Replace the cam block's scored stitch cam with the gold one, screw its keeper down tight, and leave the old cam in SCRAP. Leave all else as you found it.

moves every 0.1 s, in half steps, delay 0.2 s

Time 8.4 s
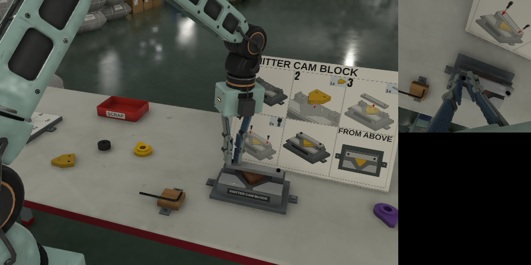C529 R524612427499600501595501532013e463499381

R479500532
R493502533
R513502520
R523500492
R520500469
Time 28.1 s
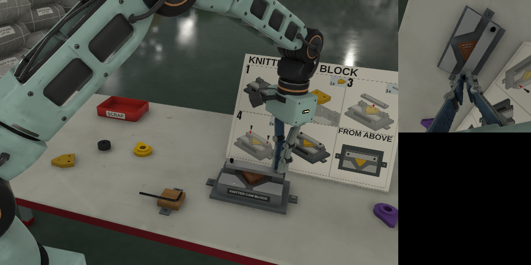C529 R551611421499600499454500589009e487508371

hold
R500498500
R500492500
R498484501500506500522
R484480504502528499500
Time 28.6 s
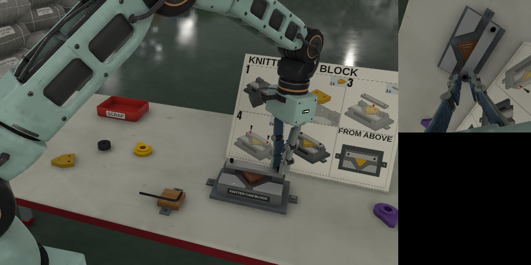C529 R551611421499600499454500589020e487508371

R466480509502552499500
R449488514499572498500
R441500516499580498500
R450512513500570500500
R470518507500554500500
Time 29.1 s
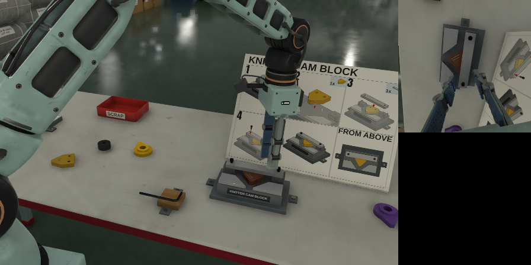C529 R541607424500600500503500600042e478502373

R488526502500528500500
R496528502500508500500
R500522500
R500514500
R500506500
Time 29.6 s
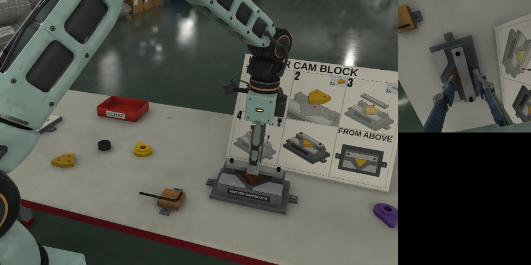C529 R537614425500600500529500596042e477503375

hold
hold
R502500499500500500460
R502500499500502500460
R502496499500502500462
R500492500
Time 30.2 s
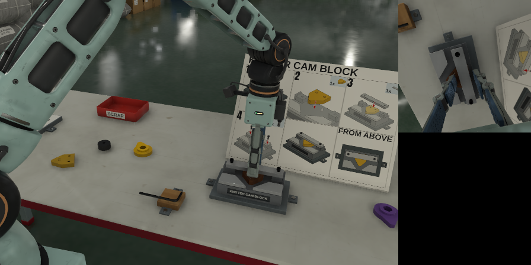C529 R537614425500600500529500596034e477503376

R500484500
R500482500
R500488500
R500494500
hold
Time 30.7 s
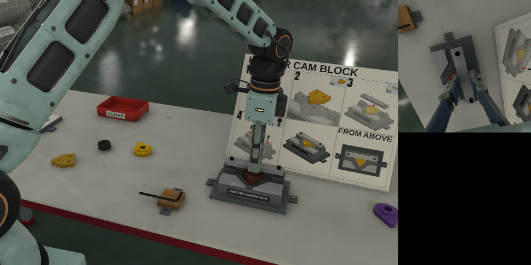C529 R537612425500600500529500596024e476502375

hold
hold
R498478496
R496458488
R486456457
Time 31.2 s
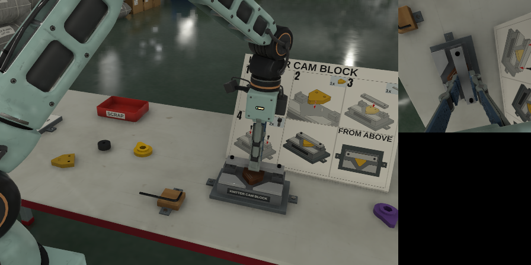C529 R537610425499600500529500596024e476501374

R479470427
R474486410
R471502404
R472526410
R476548426
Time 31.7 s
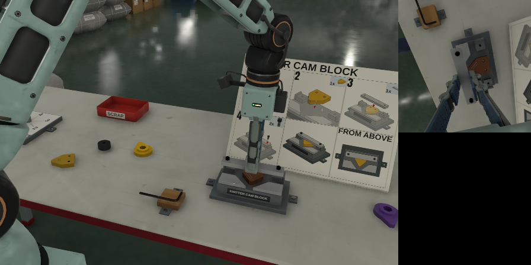C529 R531604406500600500529500596024e468490362

R485566456
R495570482
R499558498
R500544500e515518519
R500532500e510514515
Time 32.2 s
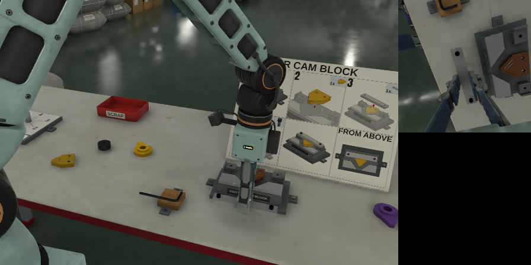C529 R528620395499600499529501596024e472492361

R500526500e512510509
R500520500e511508508
R500514500e507506505
Re502504504
hold
